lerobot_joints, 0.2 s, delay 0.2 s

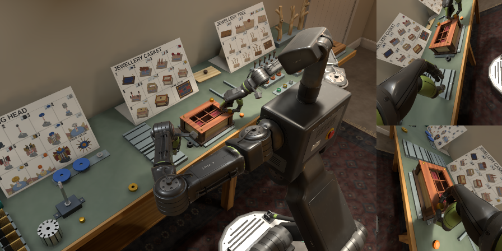R joints 97 51 -118 125 48 -34 48, 415 -92 82, 6 8 -100, 66 74 10, 8, tips 16 31 106, 18 63 109, 7 44 63, -10 42 56, -22 41 51. L joints 74 87 -81 126 95 -48 -15, 371 278 125, -1 -1 -100, -64 77 0, 13, tips 15 -33 124, 23 -61 125, 6 -61 126, -9 -40 66, -21 -39 59. Torso joints 395. Base. Camera -391 886 1125, 56 -50 -67, -67 -74 -1
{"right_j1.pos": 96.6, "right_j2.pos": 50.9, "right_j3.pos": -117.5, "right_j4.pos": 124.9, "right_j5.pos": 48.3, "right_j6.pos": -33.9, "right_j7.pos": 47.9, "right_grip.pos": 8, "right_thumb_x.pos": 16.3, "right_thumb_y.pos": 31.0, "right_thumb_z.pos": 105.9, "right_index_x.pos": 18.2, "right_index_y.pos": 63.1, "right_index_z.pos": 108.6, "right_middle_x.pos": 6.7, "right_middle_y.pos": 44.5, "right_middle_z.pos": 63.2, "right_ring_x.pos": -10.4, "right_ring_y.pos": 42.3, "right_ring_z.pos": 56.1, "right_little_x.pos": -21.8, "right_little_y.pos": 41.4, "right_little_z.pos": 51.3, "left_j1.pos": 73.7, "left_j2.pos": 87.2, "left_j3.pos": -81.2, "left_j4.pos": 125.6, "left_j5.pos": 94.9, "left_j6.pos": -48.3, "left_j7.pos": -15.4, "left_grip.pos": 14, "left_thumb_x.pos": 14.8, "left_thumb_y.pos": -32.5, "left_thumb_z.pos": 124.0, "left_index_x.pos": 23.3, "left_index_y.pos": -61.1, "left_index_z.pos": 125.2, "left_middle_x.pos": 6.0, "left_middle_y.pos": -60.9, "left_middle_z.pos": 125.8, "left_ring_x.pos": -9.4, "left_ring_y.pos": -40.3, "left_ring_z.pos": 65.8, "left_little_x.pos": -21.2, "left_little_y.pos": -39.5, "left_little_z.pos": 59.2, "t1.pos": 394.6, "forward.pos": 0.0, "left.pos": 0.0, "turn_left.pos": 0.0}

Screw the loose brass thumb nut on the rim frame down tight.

{"right_j1.pos": 85.3, "right_j2.pos": 42.1, "right_j3.pos": -105.5, "right_j4.pos": 131.0, "right_j5.pos": 33.4, "right_j6.pos": -75.5, "right_j7.pos": 97.5, "right_grip.pos": 0, "right_thumb_x.pos": 18.1, "right_thumb_y.pos": 37.5, "right_thumb_z.pos": 102.3, "right_index_x.pos": 19.7, "right_index_y.pos": 53.4, "right_index_z.pos": 103.1, "right_middle_x.pos": 6.7, "right_middle_y.pos": 44.5, "right_middle_z.pos": 63.2, "right_ring_x.pos": -10.6, "right_ring_y.pos": 42.5, "right_ring_z.pos": 55.8, "right_little_x.pos": -21.4, "right_little_y.pos": 41.4, "right_little_z.pos": 51.2, "left_j1.pos": 73.8, "left_j2.pos": 87.2, "left_j3.pos": -81.3, "left_j4.pos": 125.5, "left_j5.pos": 94.9, "left_j6.pos": -48.3, "left_j7.pos": -15.4, "left_grip.pos": 14, "left_thumb_x.pos": 14.7, "left_thumb_y.pos": -32.0, "left_thumb_z.pos": 124.2, "left_index_x.pos": 23.8, "left_index_y.pos": -61.6, "left_index_z.pos": 125.7, "left_middle_x.pos": 6.0, "left_middle_y.pos": -60.7, "left_middle_z.pos": 125.7, "left_ring_x.pos": -9.4, "left_ring_y.pos": -40.3, "left_ring_z.pos": 65.9, "left_little_x.pos": -21.0, "left_little_y.pos": -39.5, "left_little_z.pos": 59.2, "t1.pos": 394.8, "forward.pos": -0.1, "left.pos": 0.1, "turn_left.pos": 0.0}
